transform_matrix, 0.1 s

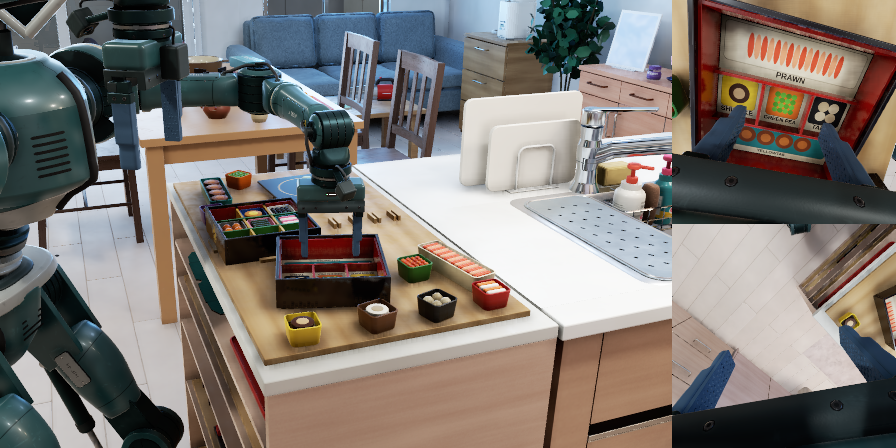R 391 -274 360, 0 0 -100, 0 100 0, 110. L 527 100 82, 0 0 -100, -97 -25 0, 76. Base. Camera 750 -1057 590, -17 92 -37, 98 18 0
right matrix: -1.000 0.000 0.001 0.391 0.000 1.000 0.000 -0.274 -0.001 0.000 -1.000 0.360; gripper: 0.110
left matrix: 0.249 -0.969 -0.002 0.527 -0.969 -0.249 -0.001 0.100 0.000 0.002 -1.000 0.082; gripper: 0.076
base: 0.000 0.000 0.000

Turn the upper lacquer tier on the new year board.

right matrix: -1.000 0.000 0.000 0.391 0.000 1.000 0.000 -0.273 0.000 0.000 -1.000 0.359
left matrix: 0.249 -0.969 -0.003 0.526 -0.969 -0.249 -0.001 0.101 0.000 0.003 -1.000 0.051
